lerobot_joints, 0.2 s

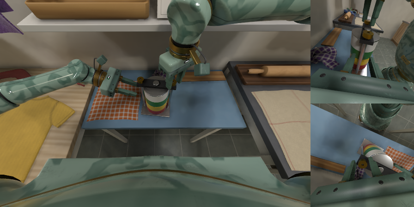R joints 117 27 -97 116 -108 101 -158, 406 -70 216, 0 0 -100, -57 82 0, 38. L joints 70 56 -79 109 153 -52 112, 426 83 149, -12 -93 -34, -99 13 0, 40. Torso joints 269. Base. Camera 161 0 505, 48 0 -88, -1 -100 0
{"right_j1.pos": 117.1, "right_j2.pos": 26.7, "right_j3.pos": -97.1, "right_j4.pos": 116.3, "right_j5.pos": -107.8, "right_j6.pos": 101.0, "right_j7.pos": -158.0, "right_grip.pos": 34, "left_j1.pos": 70.2, "left_j2.pos": 56.4, "left_j3.pos": -79.2, "left_j4.pos": 109.2, "left_j5.pos": 153.3, "left_j6.pos": -52.3, "left_j7.pos": 112.1, "left_grip.pos": 36, "t1.pos": 268.6, "forward.pos": 0.0, "left.pos": 0.0, "turn_left.pos": 0.0}

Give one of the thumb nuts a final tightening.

{"right_j1.pos": 117.2, "right_j2.pos": 26.7, "right_j3.pos": -97.1, "right_j4.pos": 116.3, "right_j5.pos": -107.8, "right_j6.pos": 101.0, "right_j7.pos": -157.9, "right_grip.pos": 34, "left_j1.pos": 70.3, "left_j2.pos": 56.4, "left_j3.pos": -79.2, "left_j4.pos": 109.3, "left_j5.pos": 153.2, "left_j6.pos": -52.2, "left_j7.pos": 112.1, "left_grip.pos": 36, "t1.pos": 268.6, "forward.pos": 0.0, "left.pos": 0.0, "turn_left.pos": 0.0}
